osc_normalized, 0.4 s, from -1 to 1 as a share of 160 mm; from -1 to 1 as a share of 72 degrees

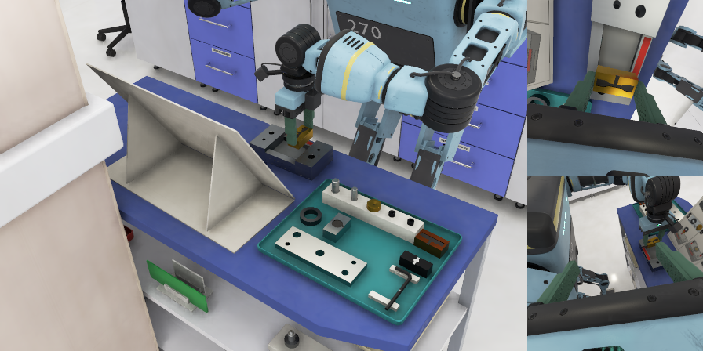R 262 -233 349, 8 88 -46, 100 -8 3, 110. L 427 -5 83, 0 0 -100, -100 -7 0, 56. Base. Camera 1270 663 839, -57 -53 -63, -65 76 -6

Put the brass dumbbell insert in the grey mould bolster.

[0.000, 0.000, 0.000, 0.000, 0.000, 0.000, -1.00, 0.009, -0.003, -0.050, 0.010, -0.002, 0.001, 0.19, 0.000, 0.000, 0.000]
